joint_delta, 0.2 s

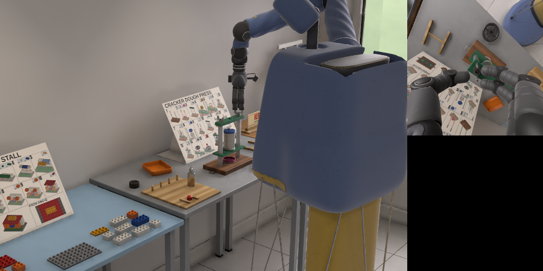R joints 127 43 -127 120 -68 18 29, 662 -261 998, -1 1 -100, -67 74 1, 20, tips 0 -22 159, 15 21 160, -15 21 160. Torso joints 652. Base. Camera -1339 1729 1815, 71 -63 -32, -66 -75 0

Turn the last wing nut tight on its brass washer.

R500500500499500502499501t500500500i500500500m500500500 B500500500
